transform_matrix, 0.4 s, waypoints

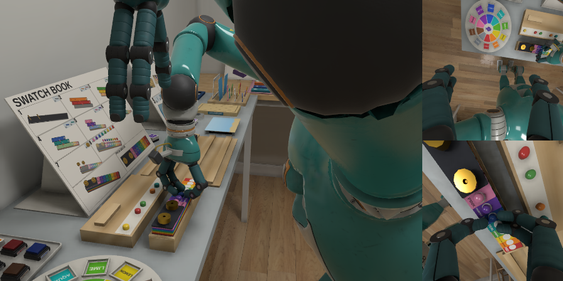R 394 -23 46, 0 0 -100, 85 -53 0, 12, tips 0 -16 129, 12 15 131, -12 13 130. L 375 250 346, 0 0 -100, 0 -100 0, 126, tips 0 75 145, 12 -74 147, -12 -74 147. Base. Camera 266 624 431, 9 -93 -36, -99 -10 0
right matrix: 0.529 0.848 0.001 0.394 0.848 -0.529 0.001 -0.023 0.001 0.000 -1.000 0.046; gripper: 0.012; thumb: 0.000 -0.016 0.129; index: 0.012 0.015 0.131; middle: -0.012 0.013 0.130
left matrix: 1.000 0.000 0.003 0.375 0.000 -1.000 -0.002 0.250 0.003 0.002 -1.000 0.346; gripper: 0.126; thumb: 0.000 0.075 0.145; index: 0.012 -0.074 0.147; middle: -0.012 -0.074 0.147
base: 0.000 0.000 0.000

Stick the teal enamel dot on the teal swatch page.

right matrix: 0.528 0.849 0.000 0.413 0.849 -0.528 0.001 -0.041 0.001 0.000 -1.000 0.058; gripper: 0.015; index: 0.012 0.015 0.130; middle: -0.012 0.015 0.131
left matrix: 1.000 0.000 0.001 0.375 0.000 -1.000 0.000 0.250 0.001 0.000 -1.000 0.346
